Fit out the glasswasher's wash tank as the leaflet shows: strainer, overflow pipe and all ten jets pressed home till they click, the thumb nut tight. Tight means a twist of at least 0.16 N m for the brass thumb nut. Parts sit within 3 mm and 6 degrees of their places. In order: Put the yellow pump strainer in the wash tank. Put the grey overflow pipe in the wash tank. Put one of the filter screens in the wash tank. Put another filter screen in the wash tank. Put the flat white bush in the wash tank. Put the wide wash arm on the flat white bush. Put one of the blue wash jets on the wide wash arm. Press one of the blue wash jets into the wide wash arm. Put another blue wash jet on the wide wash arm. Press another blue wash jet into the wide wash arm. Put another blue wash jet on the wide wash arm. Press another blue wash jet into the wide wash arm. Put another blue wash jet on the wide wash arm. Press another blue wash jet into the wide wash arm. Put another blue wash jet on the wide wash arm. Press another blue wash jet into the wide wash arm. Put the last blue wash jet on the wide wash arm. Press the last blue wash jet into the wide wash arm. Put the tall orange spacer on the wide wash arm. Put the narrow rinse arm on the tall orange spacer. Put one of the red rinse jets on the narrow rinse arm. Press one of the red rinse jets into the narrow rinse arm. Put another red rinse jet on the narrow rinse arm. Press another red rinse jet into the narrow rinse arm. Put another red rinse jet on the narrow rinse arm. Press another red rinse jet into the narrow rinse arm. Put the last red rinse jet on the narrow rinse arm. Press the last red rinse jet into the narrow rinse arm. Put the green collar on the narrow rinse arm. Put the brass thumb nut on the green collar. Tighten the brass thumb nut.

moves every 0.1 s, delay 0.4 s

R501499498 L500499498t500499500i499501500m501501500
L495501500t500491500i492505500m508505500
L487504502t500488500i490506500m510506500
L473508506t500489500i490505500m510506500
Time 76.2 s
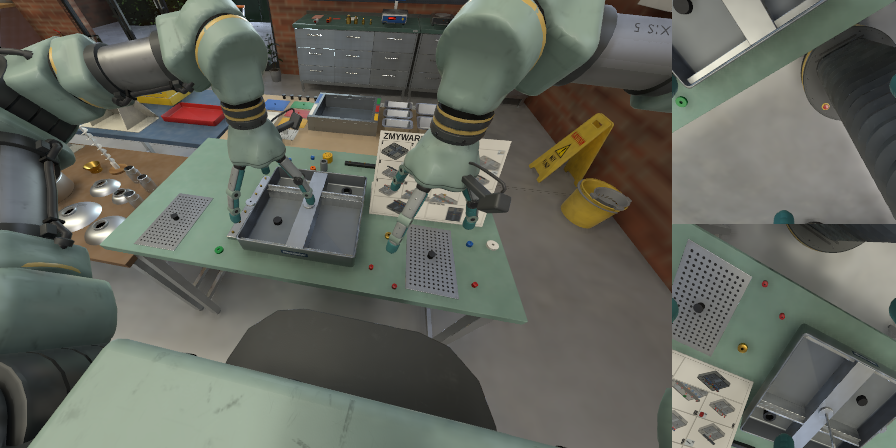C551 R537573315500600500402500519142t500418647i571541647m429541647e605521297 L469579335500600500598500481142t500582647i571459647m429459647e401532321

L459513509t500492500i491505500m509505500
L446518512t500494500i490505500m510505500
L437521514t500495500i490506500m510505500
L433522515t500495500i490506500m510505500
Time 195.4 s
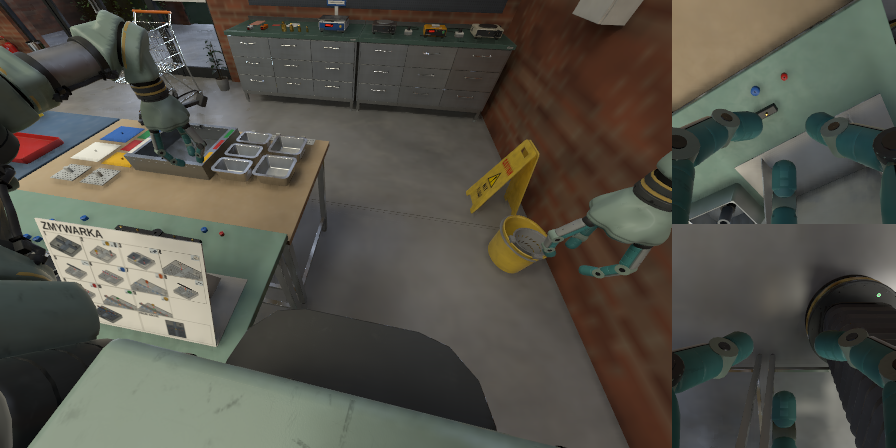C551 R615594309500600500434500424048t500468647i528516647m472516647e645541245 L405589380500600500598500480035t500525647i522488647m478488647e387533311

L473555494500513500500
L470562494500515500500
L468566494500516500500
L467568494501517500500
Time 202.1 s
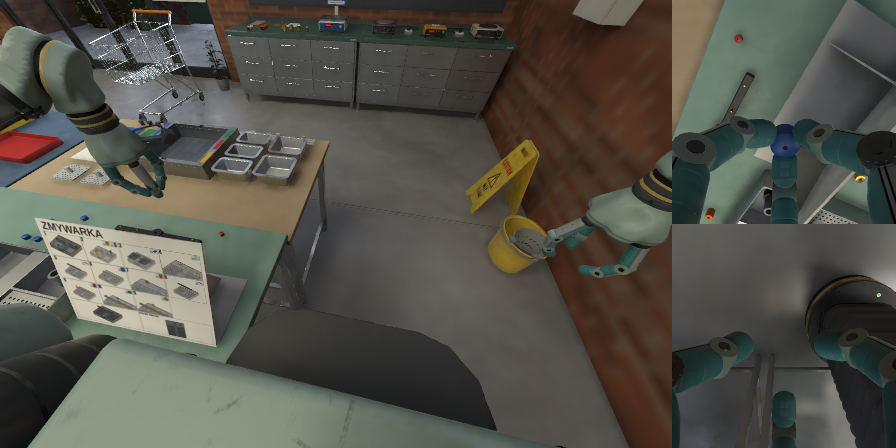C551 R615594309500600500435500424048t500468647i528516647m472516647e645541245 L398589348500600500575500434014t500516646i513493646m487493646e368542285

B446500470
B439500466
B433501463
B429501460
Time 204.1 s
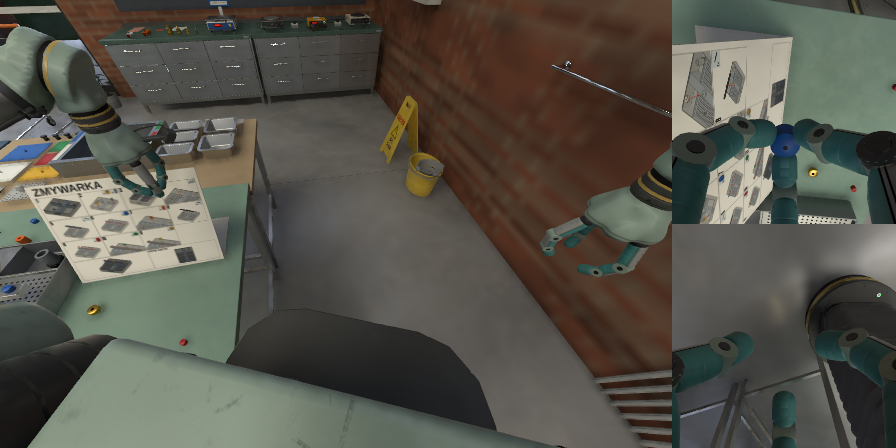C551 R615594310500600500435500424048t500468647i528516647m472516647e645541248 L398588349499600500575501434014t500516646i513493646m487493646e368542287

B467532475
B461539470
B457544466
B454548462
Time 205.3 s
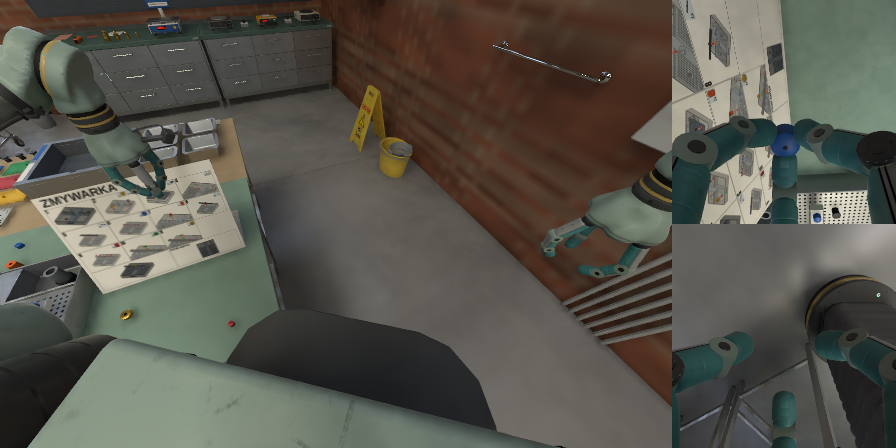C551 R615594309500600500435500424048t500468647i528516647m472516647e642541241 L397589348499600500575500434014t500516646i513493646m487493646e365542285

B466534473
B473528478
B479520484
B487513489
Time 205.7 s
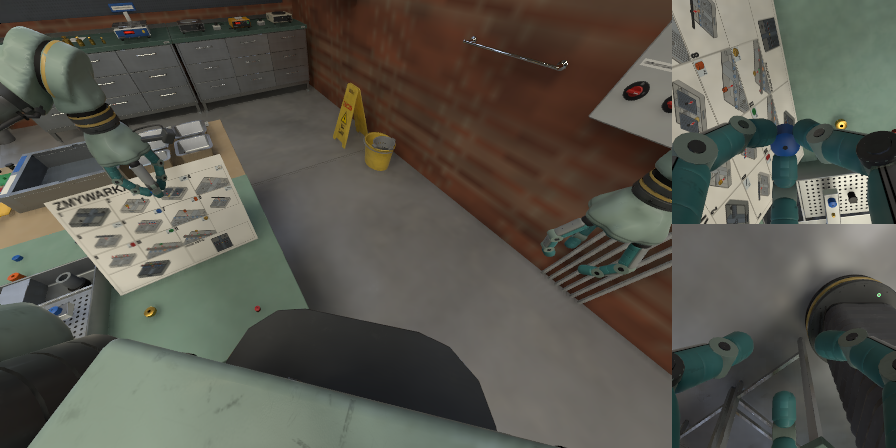C551 R615594310500600500434500424048t500468647i528516647m472516647e644541244 L398589349500600500575500434014t500516646i513493646m487493646e367542287

B493506495
B495505496
B489508492
B480515485
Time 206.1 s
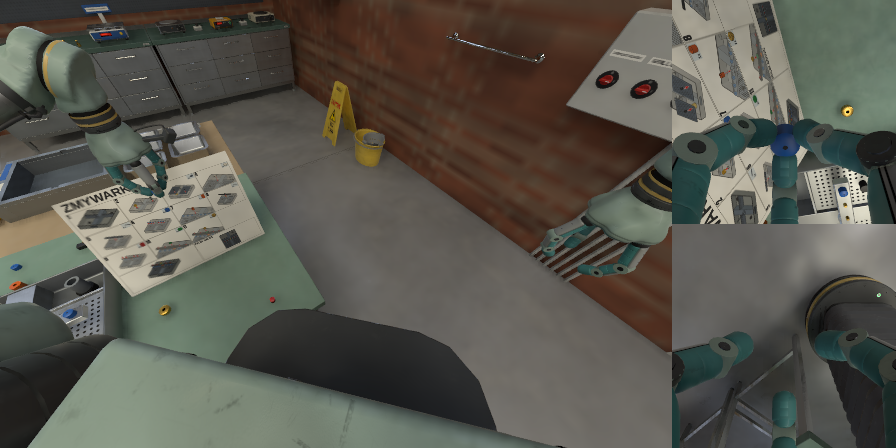C551 R616594310500600500435500424048t500468647i528516647m472516647e646541246 L398589349500600500575500434014t500516646i513493646m487493646e369542286

B470522479
B463529474
B456535469
Li487508492m512510492 B451540465
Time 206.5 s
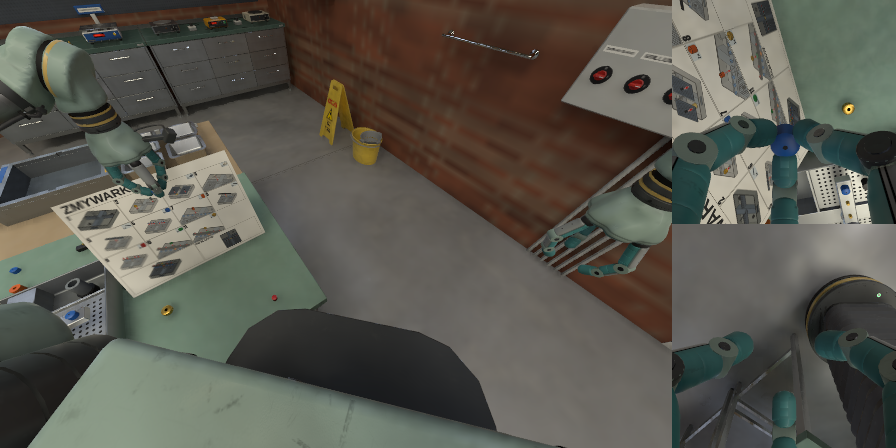C551 R614595309499600499434499424048t500468647i528516647m472516647e643541242 L397589348499600499575500434014t500516646i513493646m487493646e365542283

B447543461
B445545459
B443546458
B442547458
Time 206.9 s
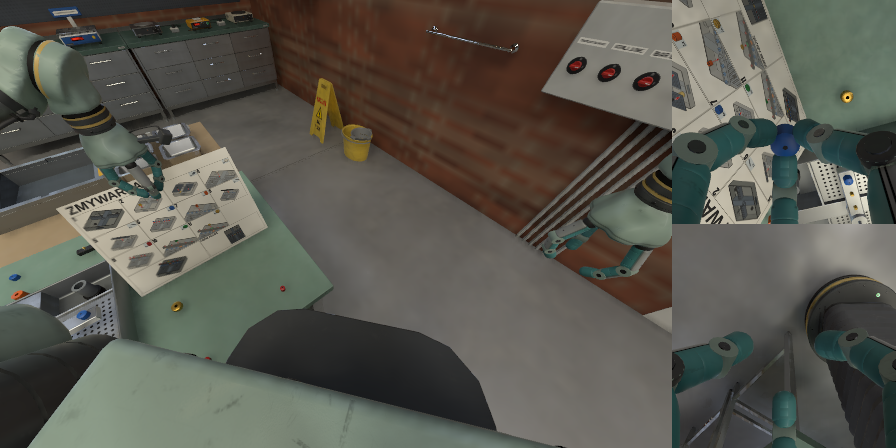C551 R614594309500600500435500424048t500468647i528516647m472516647e645541246 L397588347500600500575501434014t500516646i513493646m487493646e367542285

B442546458
B445545460
B448542463
B453538466
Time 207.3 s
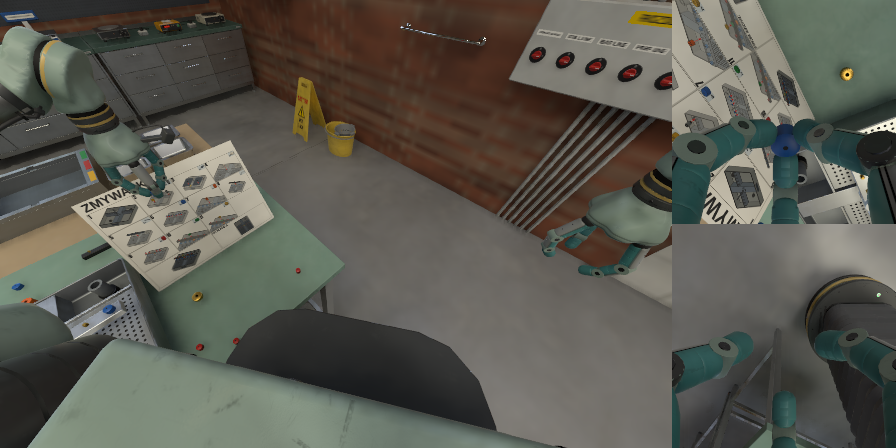C551 R615594309500600500434500424048t500468647i528516647m472516647e642541241 L397589348499600500575500434014t500516646i512493646m486493646e365542284

B459532470
B466527475
B474520481
B482514487
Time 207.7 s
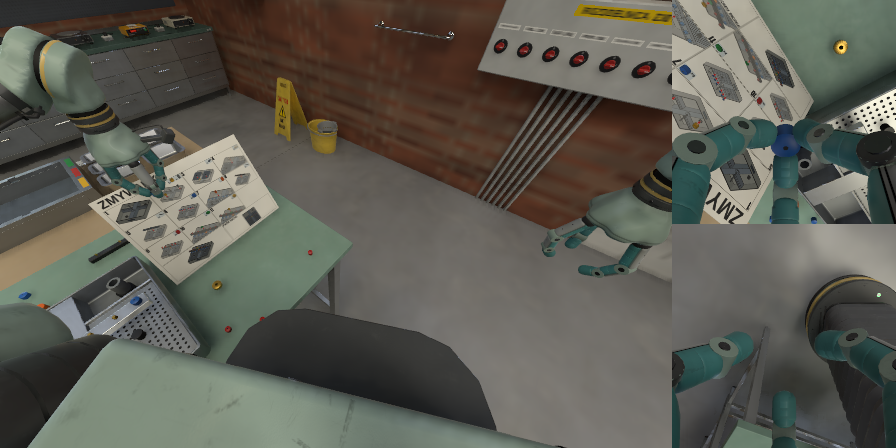C551 R615594310500600500434500424048t500468647i528516647m472516647e644541244 L398588348500600500575500434014t500516646i512493646m486493646e367542286

B491507493
B494504496
B490504494
B481508489
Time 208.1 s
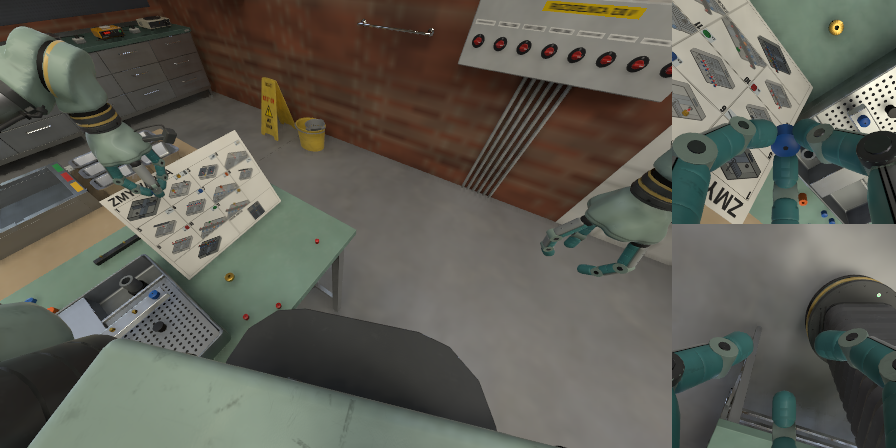C551 R615594310500600500435500424048t500468647i528516647m472516647e646541246 L398589349500600500575500434014t500516646i512493646m486493646e369542287

Lt499487493i488509493m513509493 B471513482
B462519476
B453523471
B447526467
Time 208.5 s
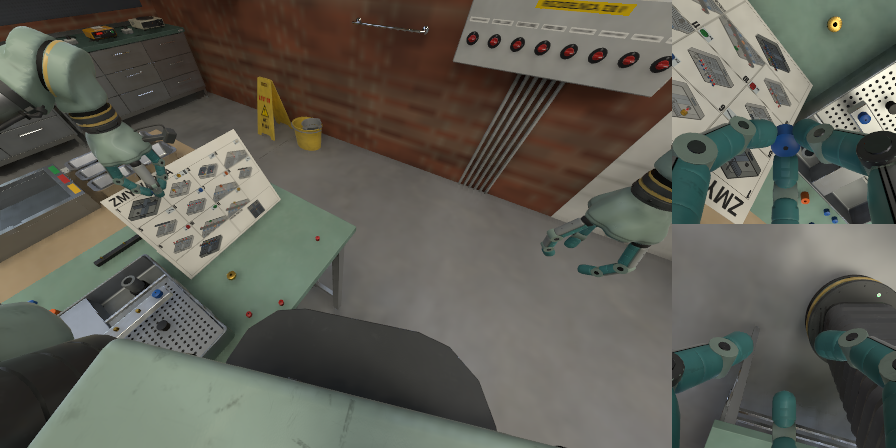C551 R615595309499600499434499424048t500468647i528516647m472516647e644541242 L397589348499600499575500434014t500516646i512493646m486493646e366542283

B441529464
B437531461
B435533459
B434533458
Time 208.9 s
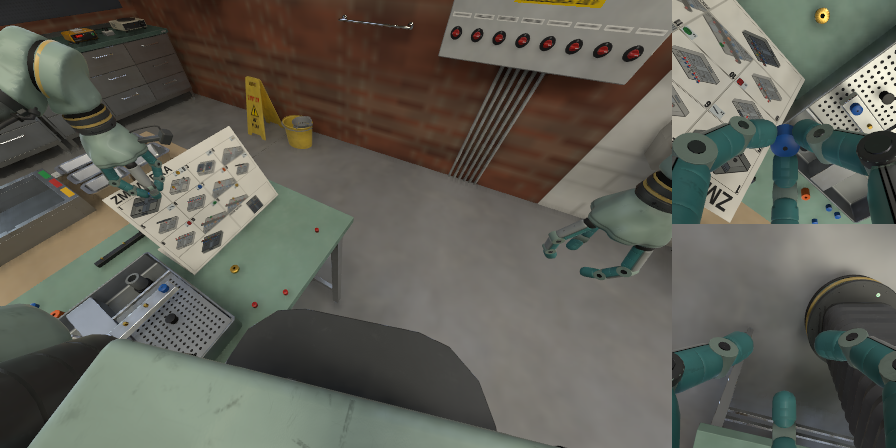C551 R614594308500600500435500424048t500468647i528516647m472516647e645541245 L397588347500600500575501434014t500515646i512493646m486493647e367542284

B433534458
B434532459
B438531461
B443528464
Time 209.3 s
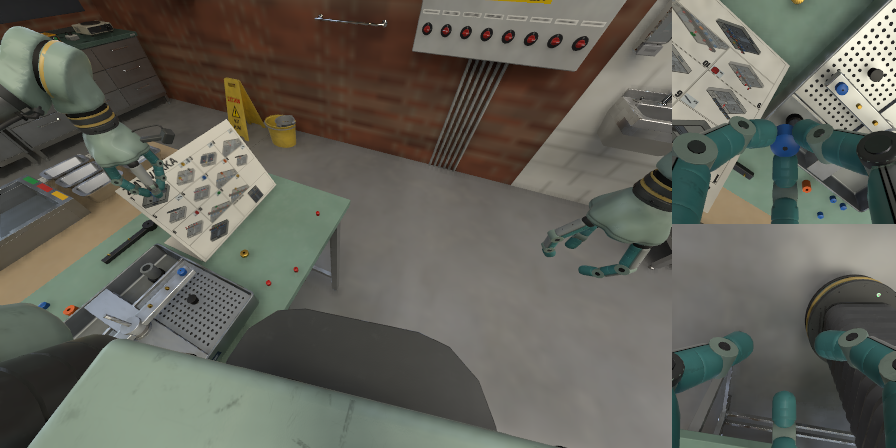C551 R615594309500600500434500424048t500468647i528516647m472516647e645541245 L397588348499600500575500434014t500515646i512493646m486493647e367542285

B448526468
B455522472
B463518477
B472513482
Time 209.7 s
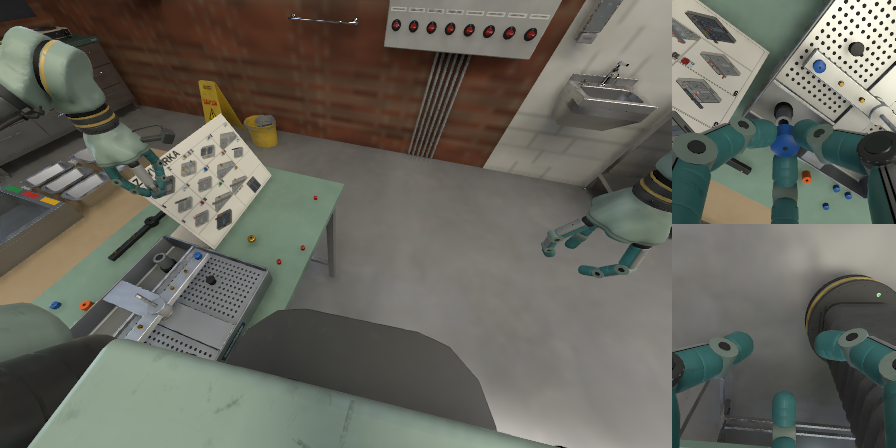C551 R615594310500600501434500424048t500468647i528516647m472516647e644541243 L398588348500600500575501434014t500515646i512493646m486493647e367542286

B481509488
hold
hold
Lt499488494m514509492
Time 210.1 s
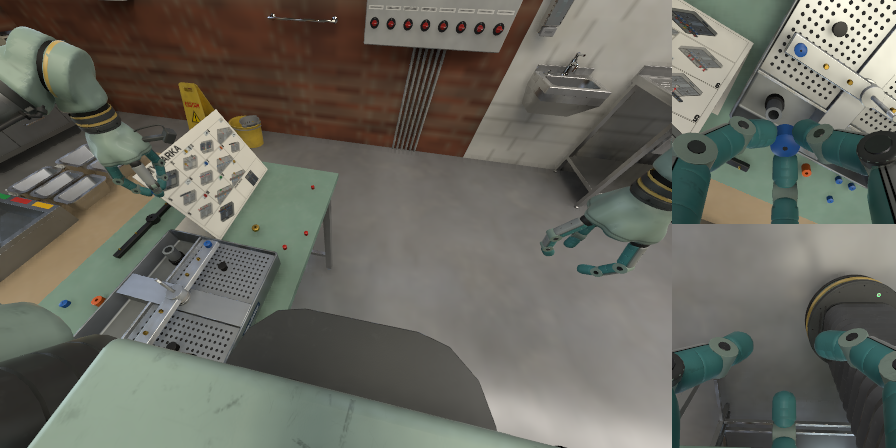C551 R615594310500600500435500424048t500468647i528516647m472516647e646541247 L398589349500600500575500434014t500515646i512493646m486493647e369542287

hold
hold
hold
hold
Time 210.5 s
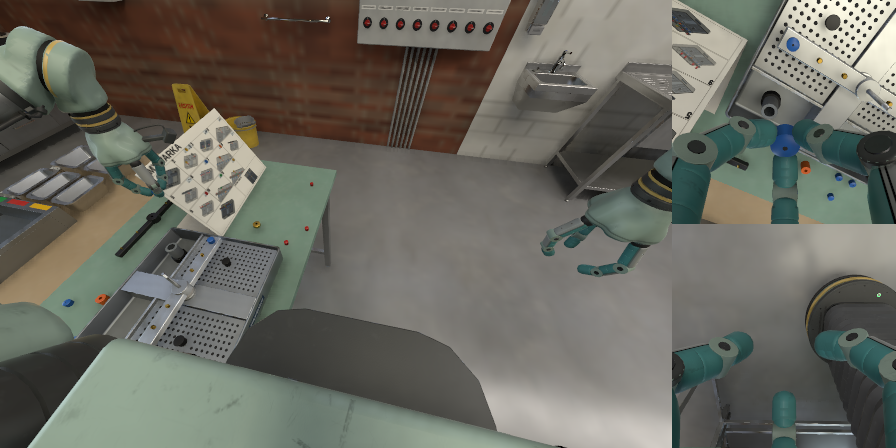C551 R615594310500600500435500424048t500468647i528516647m472516647e646541247 L398589349500600500575500434014t500515646i512493646m486493647e368542287

hold
hold
hold
hold
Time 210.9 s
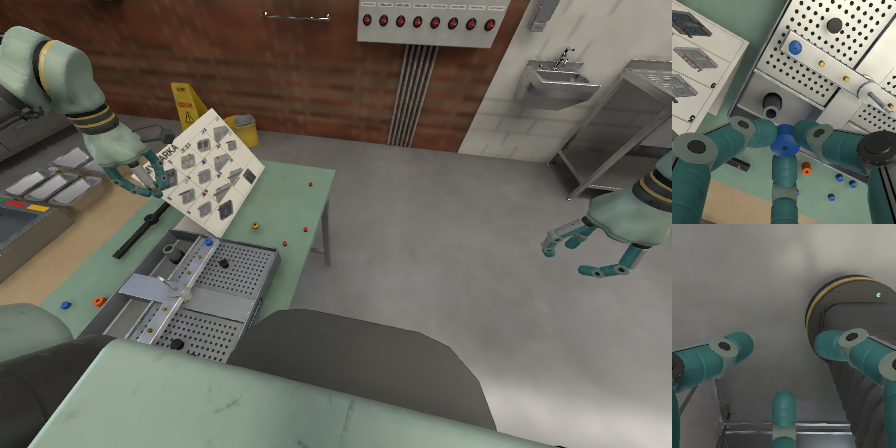C551 R615594309500600500435500424048t500468647i528516647m472516647e645541245 L397588348500600500575500434014t500515646i513493646m486493647e367542285

hold
hold
L501501495500496500500
L503505493500491500500
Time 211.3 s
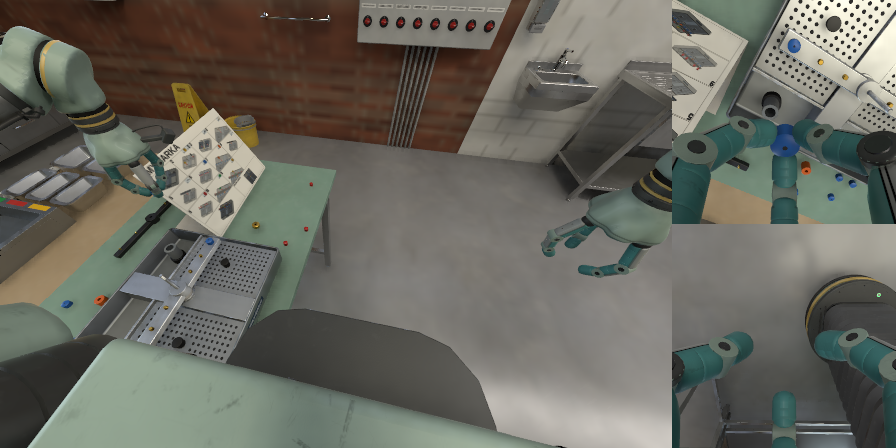C551 R615594309500600500434500424048t500468647i528516647m472516647e645541246 L398589348500600500575500434014t500515646i513493646m486493647e368542285

L505518490500485500500
L506531487500480500500
L507543484500476500500
L508550482500473500500
